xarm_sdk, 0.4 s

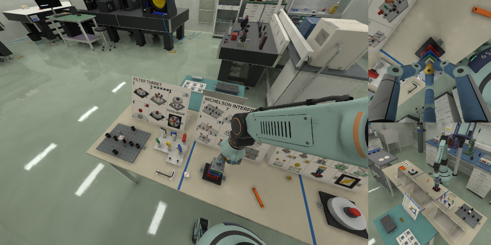R 304 132 173, 1 0 -100, -97 -23 -1, 17, tips 0 -17 146, 14 8 146, -15 8 146. Base. Camera 41 235 699, 59 20 -78, 33 -95 0
arm.set_servo_cartesian([303.9, 131.5, 172.7, -179.4, 0.0, -76.6])
arm.set_gripper_position(102)
arm.move_thumb(0.0, -17.1, 145.9)
arm.move_index(13.6, 7.6, 146.4)
arm.move_middle(-14.7, 8.1, 146.2)
base.move(0.0, 0.0, 0.0)

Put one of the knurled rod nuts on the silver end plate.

arm.set_servo_cartesian([304.0, 131.4, 163.3, -179.3, 0.0, -76.6])
arm.set_gripper_position(16)
arm.move_thumb(0.0, -10.0, 142.7)
arm.move_index(3.7, 1.6, 141.3)
arm.move_middle(-4.1, 2.5, 140.7)
base.move(0.0, 0.1, 0.0)
